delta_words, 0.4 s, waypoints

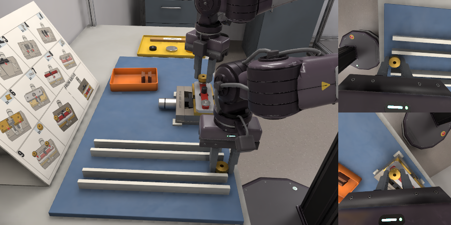R 106 360 680, 0 100 0, 79 0 -61, 28. L 121 423 390, 0 100 0, -100 0 5, 27. Base. Camera 450, 1 59 81, 100 -2 0

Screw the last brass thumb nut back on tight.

R left 1 cw 1 open 14 L right 0 close 27 B500500500
